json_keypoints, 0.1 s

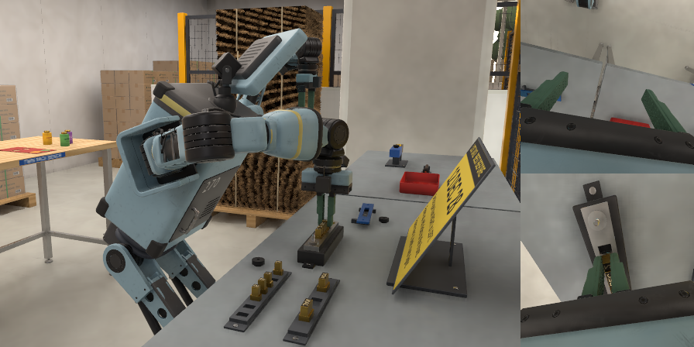R 498 -222 63, 1 0 -100, 100 -1 1, 11. L 303 309 289, 0 0 -100, 0 100 0, 110. Base. Camera 728 -1296 393, -34 92 -20, 94 35 1
{"right": {"points": [497.7, -221.6, 182.7, 482.9, -221.9, 62.6, 513.8, -222.3, 62.8]}, "left": {"points": [302.5, 308.7, 408.8, 302.5, 373.7, 288.8, 302.6, 243.7, 288.8]}, "base": [0.0, 0.0, 0.000]}

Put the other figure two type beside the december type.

{"right": {"points": [497.5, -221.6, 180.5, 485.2, -221.8, 60.4, 511.4, -222.2, 60.6]}, "base": [0.1, -0.1, 0.000]}
